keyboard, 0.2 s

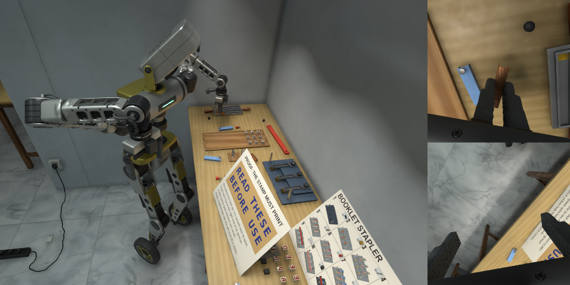R -194 588 609, 0 100 0, 54 0 84, 110. L 73 903 1461, 0 100 0, 28 0 96, 12. Base. Camera 1009, 2 63 78, 100 -4 0

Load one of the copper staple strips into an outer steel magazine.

L> d9 r22 s13 q1 x3
